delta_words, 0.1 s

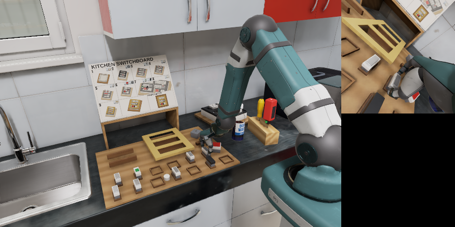R 133 612 887, -2 100 1, -38 -2 92, 26, tips 16 18 124, 16 74 125, 6 44 73. Base. Camera 652, -2 42 91, 100 6 0

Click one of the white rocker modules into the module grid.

R up 1 tipaway 0 close 15t501506499i500494499m500500497 B500500500
